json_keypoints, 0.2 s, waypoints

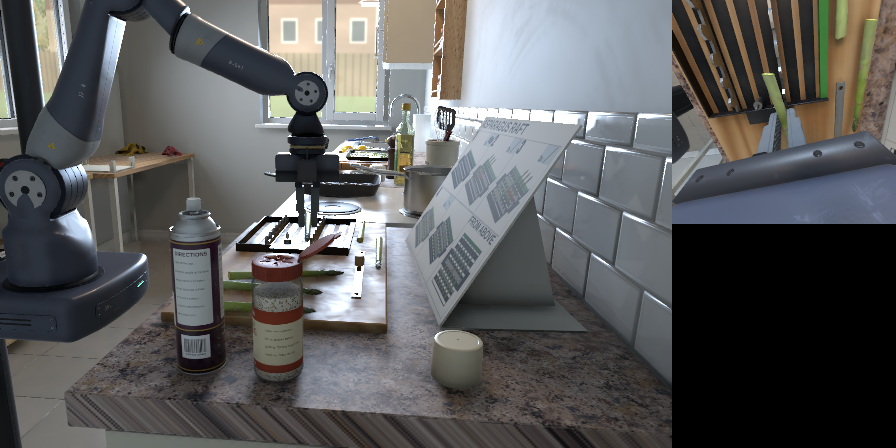R 518 65 79, 1 -1 -100, 99 14 0, 12. Base. Camera 653 -812 285, -9 97 -23, 100 10 1
{"arm": {"points": [517.4, 66.2, 198.7, 502.3, 63.0, 78.6, 533.9, 67.3, 78.8]}, "base": [0.0, 0.0, 0.000]}

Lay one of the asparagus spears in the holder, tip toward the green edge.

{"arm": {"points": [499.1, 128.3, 199.2, 487.9, 119.3, 79.1, 512.4, 136.1, 79.3]}, "base": [-0.2, 0.1, 0.001]}
